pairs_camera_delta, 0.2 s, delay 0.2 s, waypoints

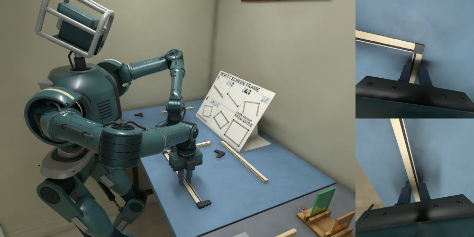R 26 229 843, -2 90 43, 92 -16 37, 19. L -15 141 1023, -1 91 42, -39 -40 83, 19. Base. Camera 1436, 1 -90 -44

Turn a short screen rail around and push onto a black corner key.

R: position x=+0 y=+0 z=+0 rotation rx=-0.1 ry=+0.4 rz=+0.4 grip=+14 | L: position x=+0 y=-1 z=+0 rotation rx=+0.0 ry=+0.0 rz=+0.1 grip=+12 | base forward=+0 left=+0 turn_left=+0.0
